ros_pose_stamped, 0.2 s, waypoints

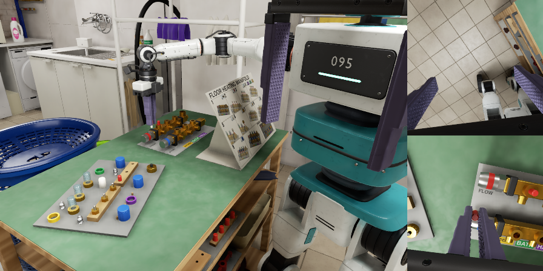R 329 -632 923, 0 1 -100, -88 -48 -1, 11. L 474 183 1207, 0 0 -100, 0 -100 0, 128. Base. Camera 737 354 1328, -51 -76 -41, -83 55 1
right_pose: {position: {x: 0.3285, y: -0.6317, z: 0.9227}, orientation: {x: -0.860, y: 0.510, z: 0.001, w: 0.004}}
right_gripper: {position: 0.0109}
left_pose: {position: {x: 0.4735, y: 0.1826, z: 1.2073}, orientation: {x: 1.000, y: 0.000, z: 0.000, w: 0.000}}
left_gripper: {position: 0.1280}
base: {forward: 0.0000, left: 0.0000, turn_left: 0.000}

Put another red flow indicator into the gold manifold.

right_pose: {position: {x: 0.2922, y: -0.6666, z: 0.9237}, orientation: {x: -0.835, y: 0.551, z: -0.001, w: 0.000}}
right_gripper: {position: 0.0080}
left_pose: {position: {x: 0.4738, y: 0.1826, z: 1.2072}, orientation: {x: 1.000, y: 0.000, z: 0.001, w: 0.000}}
base: {forward: 0.0000, left: 0.0001, turn_left: 0.000}
